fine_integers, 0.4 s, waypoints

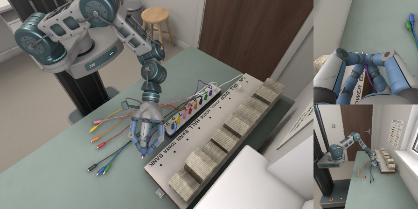R 622 -135 827, 45 -72 -53, -32 42 -85, 6, tips 0 -11 154, 8 0 153, 0 15 157, -16 0 157. Camera 841 -270 1404, -43 41 -80, 74 68 -5
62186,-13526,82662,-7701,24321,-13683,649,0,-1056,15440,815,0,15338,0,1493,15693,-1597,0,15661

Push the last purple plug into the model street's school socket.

61701,-12974,85621,-7339,25767,-12278,0,0,581,14419,-1528,0,13555,0,-1749,13457,1566,0,13518
